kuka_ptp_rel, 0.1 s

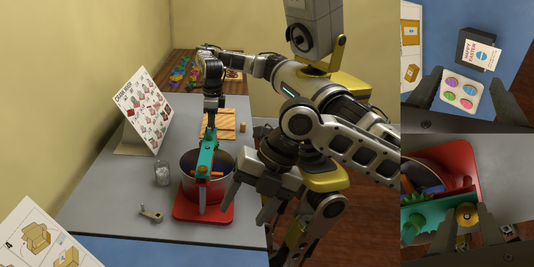R joints 93 40 -82 125 -83 97 -74, 332 -114 205, 0 0 -100, -35 -94 -1, 27. L joints 126 85 -101 115 -87 92 -79, 404 390 301, 38 -1 -93, -87 33 -36, 64. Torso joints 468. Base. Camera 567 745 705, -19 -84 -52, -98 22 0

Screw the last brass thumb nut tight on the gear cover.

R: PTP_REL {A1 0.39, A2 -0.39, A3 -0.45, A4 0.07, A5 -0.14, A6 0.08, A7 13.00}
R: GRIP(0.0)
L: PTP_REL {A1 -0.01, A2 0.11, A3 -0.01, A4 0.06, A5 -0.02, A6 -0.03, A7 -0.04}
